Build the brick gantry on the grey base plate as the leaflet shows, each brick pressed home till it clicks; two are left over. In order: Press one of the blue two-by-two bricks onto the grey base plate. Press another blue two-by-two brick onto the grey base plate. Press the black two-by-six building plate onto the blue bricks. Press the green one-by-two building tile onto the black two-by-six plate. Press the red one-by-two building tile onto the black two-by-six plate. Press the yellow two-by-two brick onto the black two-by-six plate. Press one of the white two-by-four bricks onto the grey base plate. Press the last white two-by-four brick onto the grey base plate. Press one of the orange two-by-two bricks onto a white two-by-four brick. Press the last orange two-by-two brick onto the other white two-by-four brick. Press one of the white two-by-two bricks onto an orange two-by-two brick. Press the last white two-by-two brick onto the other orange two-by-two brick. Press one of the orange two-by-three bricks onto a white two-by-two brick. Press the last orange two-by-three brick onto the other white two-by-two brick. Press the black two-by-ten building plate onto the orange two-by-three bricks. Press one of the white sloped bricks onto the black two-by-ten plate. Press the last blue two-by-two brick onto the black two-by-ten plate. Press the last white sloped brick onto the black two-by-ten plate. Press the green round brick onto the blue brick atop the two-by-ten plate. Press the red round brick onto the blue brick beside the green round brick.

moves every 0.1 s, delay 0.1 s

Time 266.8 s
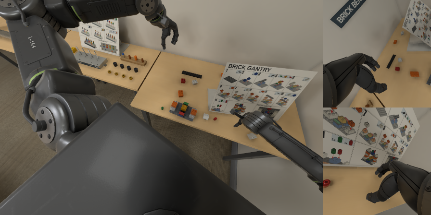C562 R613640299500600500585500553054t512506604i520572605m505572605r492534555l482533550e614575216 L507573371501600500427501432044t513489604i520432605m505432605r491466555l482467550e418533331

R565503475500517500500
R565505474500517500500
R565507474500517499500
R563509475500516499500
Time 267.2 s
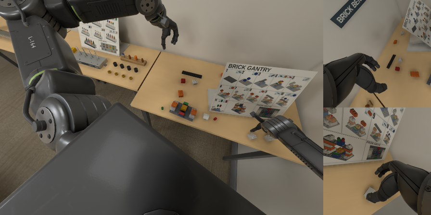C562 R634642292500600500593500536054t512506604i520572605m505572605r492534555l482533550e616573210 L507573371501600500427501432044t513489604i520432605m505432605r491466555l482467550e418533331

R556511478500515499500
R546513482500513500500
R530515488500509499500
R515514493500505499500
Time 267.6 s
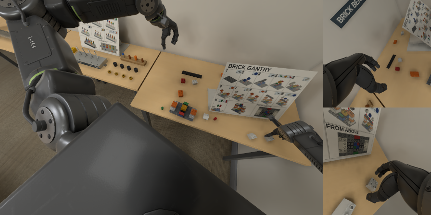C562 R650645286499600500597501522054t512506604i520572605m505572605r492534555l482533550e615575210 L507573371501600500427501432044t513489604i520432605m505432605r491466555l482467550e418533331

R505510497
hold
hold
hold
